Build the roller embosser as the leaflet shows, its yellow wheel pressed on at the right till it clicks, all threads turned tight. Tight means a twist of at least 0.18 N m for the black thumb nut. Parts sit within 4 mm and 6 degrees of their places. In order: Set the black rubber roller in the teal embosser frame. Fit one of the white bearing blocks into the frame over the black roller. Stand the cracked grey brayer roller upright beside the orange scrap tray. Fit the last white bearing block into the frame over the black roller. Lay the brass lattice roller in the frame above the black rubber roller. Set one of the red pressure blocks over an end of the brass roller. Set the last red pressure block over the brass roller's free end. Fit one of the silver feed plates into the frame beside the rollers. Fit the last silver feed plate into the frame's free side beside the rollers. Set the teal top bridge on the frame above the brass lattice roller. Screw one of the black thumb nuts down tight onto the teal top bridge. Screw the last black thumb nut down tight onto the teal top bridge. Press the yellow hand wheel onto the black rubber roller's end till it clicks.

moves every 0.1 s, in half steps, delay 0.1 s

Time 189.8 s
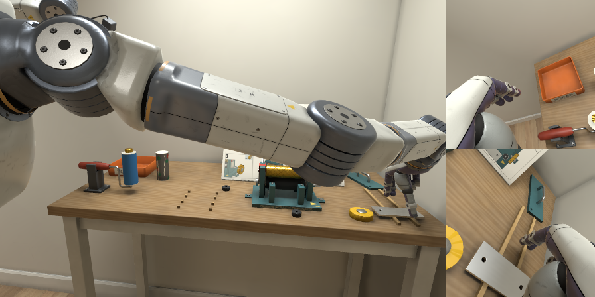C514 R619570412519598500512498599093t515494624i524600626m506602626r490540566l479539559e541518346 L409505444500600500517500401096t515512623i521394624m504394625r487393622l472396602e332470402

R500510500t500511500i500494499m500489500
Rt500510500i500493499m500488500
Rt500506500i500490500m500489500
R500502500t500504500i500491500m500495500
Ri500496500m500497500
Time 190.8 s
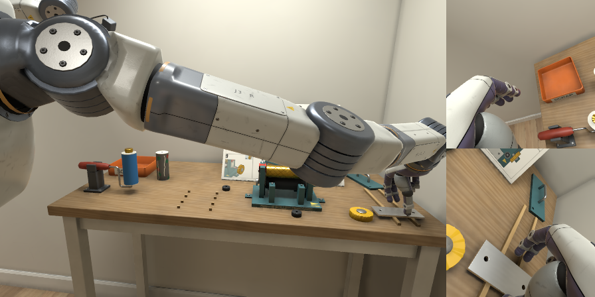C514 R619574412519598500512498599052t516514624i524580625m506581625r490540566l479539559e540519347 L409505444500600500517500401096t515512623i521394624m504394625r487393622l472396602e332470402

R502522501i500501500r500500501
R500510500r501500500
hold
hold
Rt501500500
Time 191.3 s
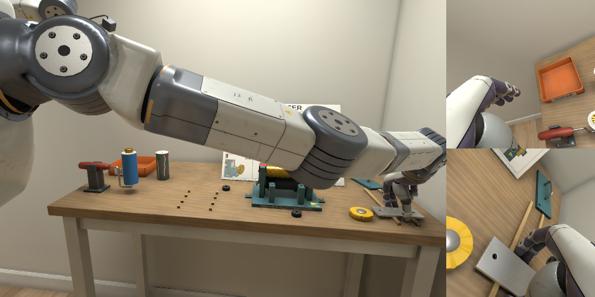C514 R619578413520598500512498599054t515512625i524581625m506581626r491540566l479539559e540520349 L409505444500600500517500401096t515512623i521394624m504394625r487393622l472396602e332470402

Rt501505500i500495501m500495500
hold
Rt500505500i500495500m500495500
Rt500504500i500494500m500494500
Rt500499500i500494500m500500499
Rt500504499i500497499m500498499
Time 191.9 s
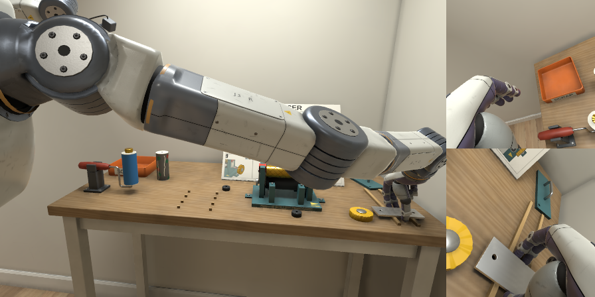C514 R619577413520598500512497599046t515515625i524575626m506576626r491540566l479539559e540520349 L409505444500600500517500401096t515512623i521394624m504394625r487393622l472396602e332470402

R500502500498500499500t501514498i499495499m500494498r500500498l500500498
Rt502522496i499492498m500490498r500500497
R500498500t502522495i499490498m500490497l501500497
R495476497503500499500t501522495i499488498m500488497r500500497
R485456499r500500497l501501497
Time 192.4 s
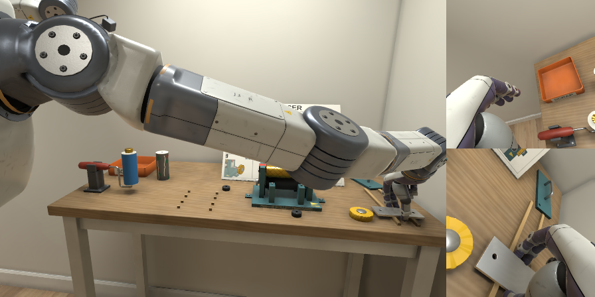C514 R619576413520598500512497599043t516518624i524575625m506575625r491540563l479539556e540520347 L409505444500600500517500401096t515512623i521394624m504394625r487393622l472396602e332470402

R458456498507500499500
R432468495514500499500r499500497l500500498e485532401
R417474489519500499500i499489498l500500498e474544393
R404474489521500500500r500501497l500500498e463548400
R391474491522500498500e452552404
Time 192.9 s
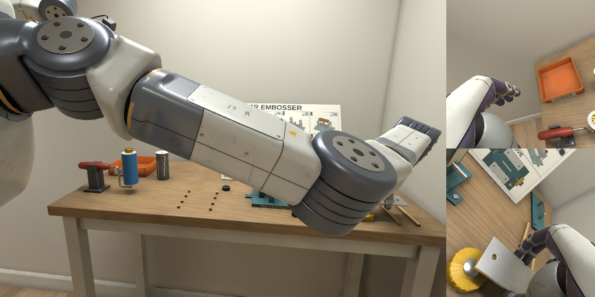C514 R604568412521597510512487598043t515517624i524575625m506575625r490540559l479540553e537526328 L409505444500600500517500401096t515512623i521394624m504394625r487393622l472396602e332470402

R386474493524500497500r500501498l500501499e446548414
R385474495523498499500
R385476499523498499500
R387478507523498499500r499501499l500501499
R386478518525498500500
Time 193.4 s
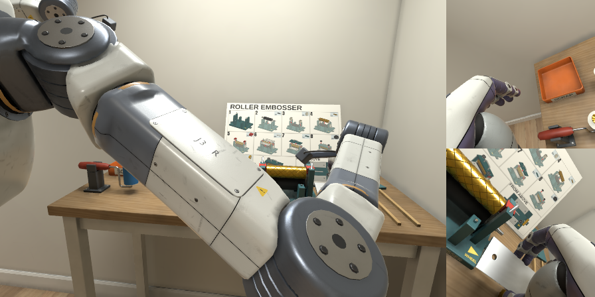C514 R572560411524592531511465593043t515517624i524575625m506575625r490541557l478541551e520541304 L409505444500600500517500401096t515512623i521394624m504394625r487393622l472396602e332470402

R392478532523500499500
R404480548522500498500r500502499
R423490554517498498500
R450514541512498499500
R475528521506500501500
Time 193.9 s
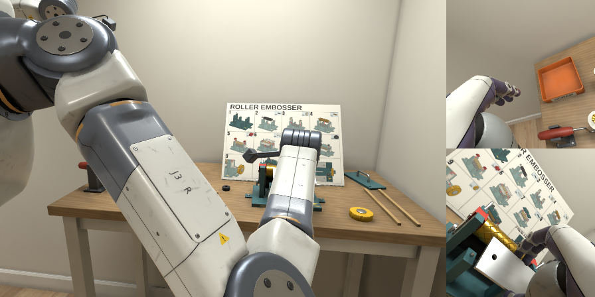C514 R550557422526585546510450586043t515517624i524575625m506575625r490543555l478542551e510553305 L409505444500600500517500401096t515512623i521394624m504394625r487393622l472396602e332470402

R490520506
hold
hold
hold
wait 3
R503498499
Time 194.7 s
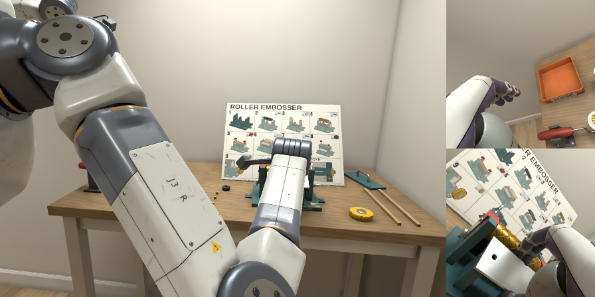C514 R548560423526584547511449585043t515517624i524575625m506575625r490543555l478542551e508554306 L409505444500600500517500401096t515512623i521394624m504394625r487393622l472396602e332470402

hold
hold
hold
R499510502501500498500
R497518501503502499500
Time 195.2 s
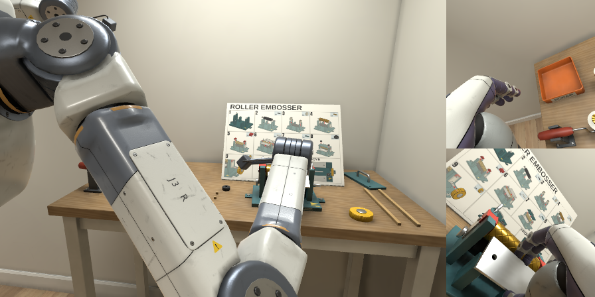C514 R549560423526584547510449585043t515517624i524575625m506575625r490543555l478542551e508554306 L409505444500600500517500401096t515512623i521394624m504394625r487393622l472396602e332470402

R497520501503502499500
R499514502
R500508500
Rt502522496
R500502500
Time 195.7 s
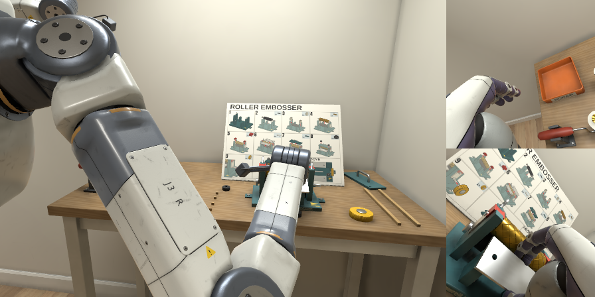C514 R549563423527583548511448584043t515517624i524575625m506575625r490543555l478542551e506556305 L409505444500600500517500401096t515512623i521394624m504394625r487393622l472396602e332470402

hold
hold
Rt501512498i499495499m500494498
Rt500501500i500501500m500499500
Rt500498500i500502500m500502500
Rt500497500i500503500m500503500
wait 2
Ri500501500m500501500r500499501l500500501
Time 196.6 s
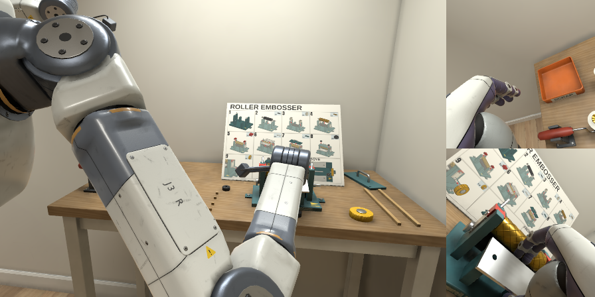C514 R549564423527583548511448584050t515513624i524578625m507578625r490543556l478542551e506556305 L409505444500600500517500401096t515512623i521394624m504394625r487393622l472396602e332470402

hold
R500498500r500500501
R500496500503500499500
R500494500505500498500
R501494498505500498500t500501500
R500492500504500500500
R500492500504500500500
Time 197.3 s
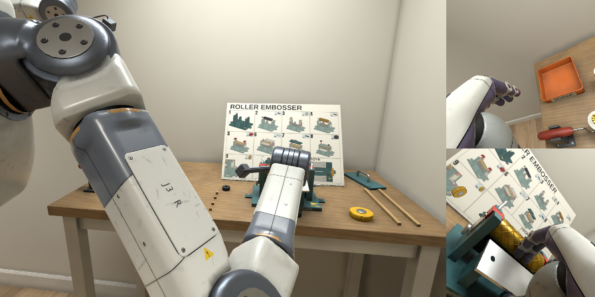C514 R549562423527582551511445583051t515513624i524579625m507579625r490543557l478542552e505556305 L409505444500600500517500401096t515512623i521394624m504394625r487393622l472396602e332470402

R500494500
R500494500503500499500
R499494502503500499500
R500496504503500499500
R500496504503500499500
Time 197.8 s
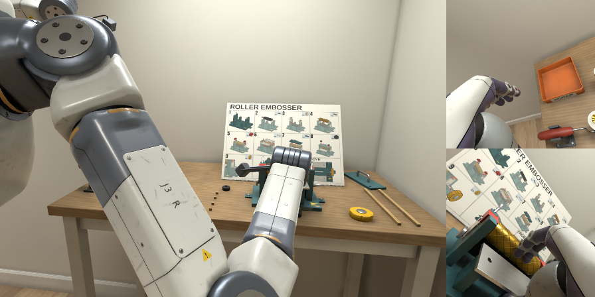C514 R549561423528580553511443581051t515513624i524579625m507579625r490543557l478542552e505556305 L409505444500600500517500401096t515512623i521394624m504394625r487393622l472396602e332470402

R500496504503500499500
hold
hold
hold
hold
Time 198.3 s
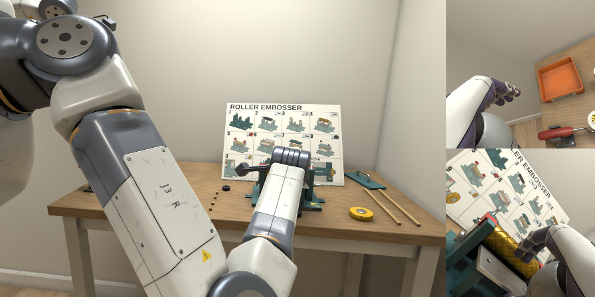C514 R549560424528579554510441580050t515513624i524578625m507579625r490543557l478542552e505556305 L409505444500600500517500401096t515512623i521394624m504394625r487393622l472396602e332470402

hold
Ri500501500
R499500502
hold
hold
Ri501502500
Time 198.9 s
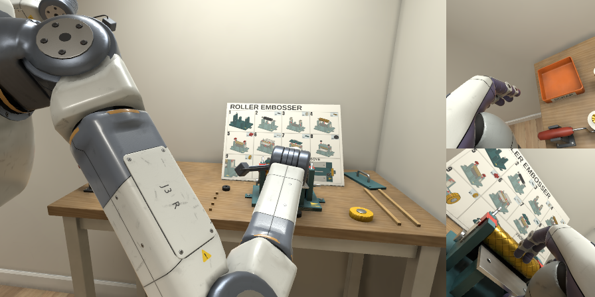C514 R549560424528579554510441580050t515513624i524578625m507579625r490543557l478542552e505556305 L409505444500600500517500401096t515512623i521394624m504394625r487393622l472396602e332470402

hold
hold
R501500503
R502500505
hold
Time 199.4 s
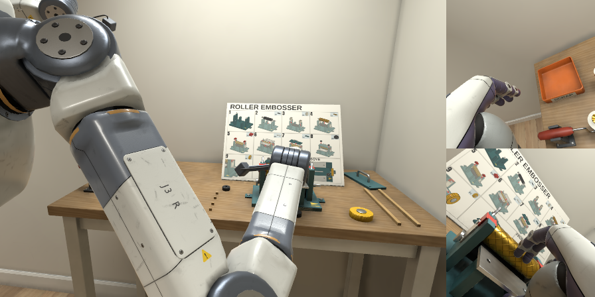C514 R549560425528579554510441580051t515513624i524578625m507579625r490543557l478542552e505557305 L409505444500600500517500401096t515512623i521394624m504394625r487393622l472396602e332470402

Ri500502501
hold
hold
hold
R500496496493500501500i500503500
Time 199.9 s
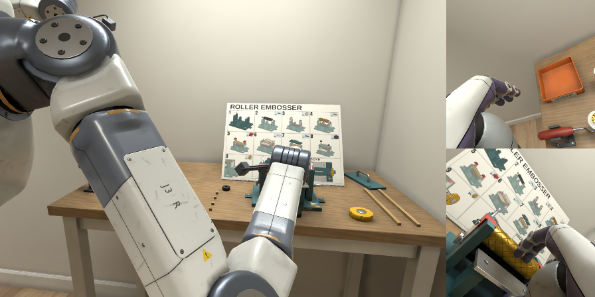C514 R549559425528579554510441580050t515513624i524578626m507579625r490543557l478542552e505556305 L409505444500600500517500401096t515512623i521394624m504394625r487393622l472396602e332470402

R500488491486500501500i500504500
R499472493483500502500i500502500r500500501l500499501
R500460496482502504500i500499500r500499502
R499456497485500503500t500501500r500497504l501498503
R501462498487500502500i500498500r500499503l501499503
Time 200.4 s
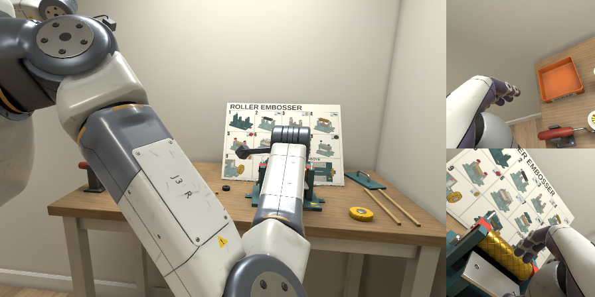C514 R548552423526586543512453587051t515514624i524580626m507579625r490541559l478540553e512552308 L409505444500600500517500401096t515512623i521394624m504394625r487393622l472396602e332470402

R500478500493500501500r500500502l501498503
Rr500500502l501498503
Rr500500502l501499503
Rr500500502
R500500500r500500502
R500486500t500511500i500494500m500490500r500499503l500501502
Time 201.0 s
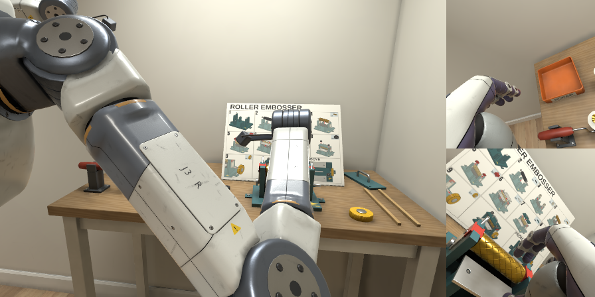C514 R548550423526588540512456589050t515514624i524579626m507579625r490541564l479538558e515550309 L409505444500600500517500401096t515512623i521394624m504394625r487393622l472396602e332470402

R500462500
R513442505501504503500t500504500i500493500m500495500
R535434510505510507500t500503500i500494500m500497500
R562436520509516514500t500504499i499496499m500497499l500500499
R584448525513522518500t500503500m500498500l500500499
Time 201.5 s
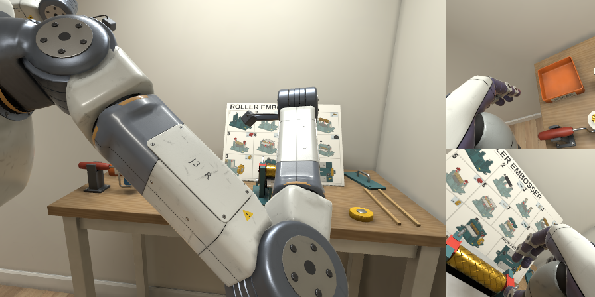C514 R555536425524588542520454586030t515524624i524569626m507569625r490540566l479539560e521546315 L409505444500600500517500401096t515512623i521394624m504394625r487393622l472396602e332470402

R598456530515526519500t500505499i499496499m500497499r500500499
R598462533516528520500t500498500i500501500m500501500r500501500l500500501
R595464535517528518500t500499500i501501500
R592466540518528517500i501501501r500500501
R591470547517526514500
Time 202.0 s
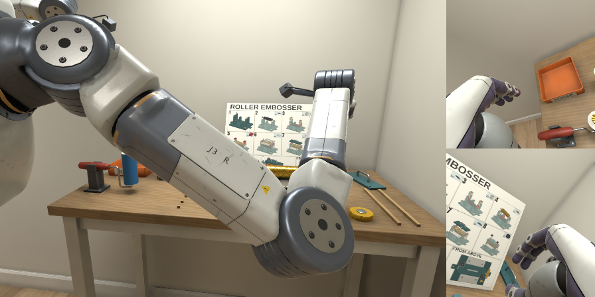C514 R577527433519586548545449573028t515526624i524569625m507568625r490541566l478539560e528543327 L409505444500600500517500401096t515512623i521394624m504394625r487393622l472396602e332470402

R588474552518526512500e525470559
R584478555520526513500e521470557
R581482557521526511500e520468561
R579484561520526509500e517464561
R575486563520524509500
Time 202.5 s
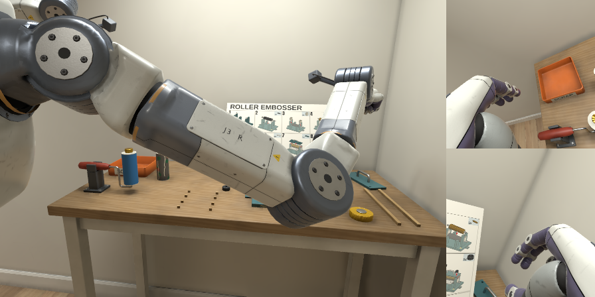C514 R602520449521578559568445549028t515525624i524568626m507569625r490540566l478539560e535533347 L409505444500600500517500401096t515512623i521394624m504394625r487393622l472396602e333470402

R573488567520524509500
R570490568521524507500
R563490559518522505500
R549492544514516503500
R536492535512512504500
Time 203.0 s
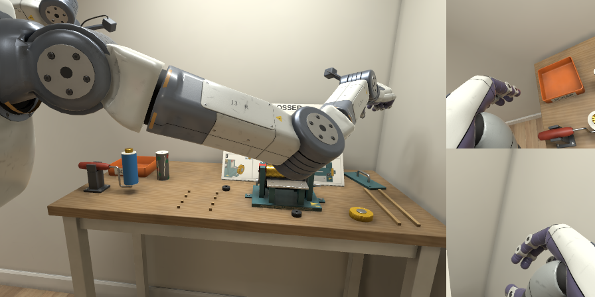C514 R618517463526570566578445528028t515525624i524568626m507569625r490540566l478539560e537522361 L409505444500600500517500401096t515512623i521394624m504394625r487393622l472396602e333470402

R533496531510512503500e494464549
R534496530510512503500
R531494526508510502500
R526496528508508502500
R516496520504506500500
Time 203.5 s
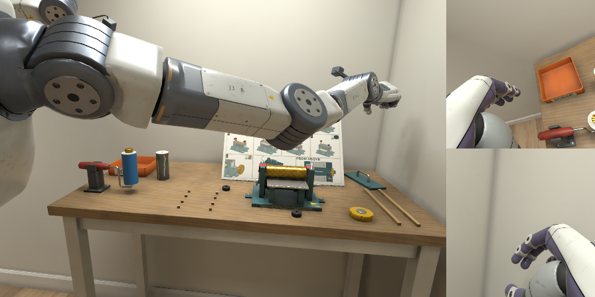C514 R628515471531565569583445514028t515525624i524568626m507569625r490540566l478539560e534511378 L409505444500600500517500401096t515512623i521394624m504394625r487393622l472396602e333470402

hold
R502500501500502500500
hold
R500500500
hold
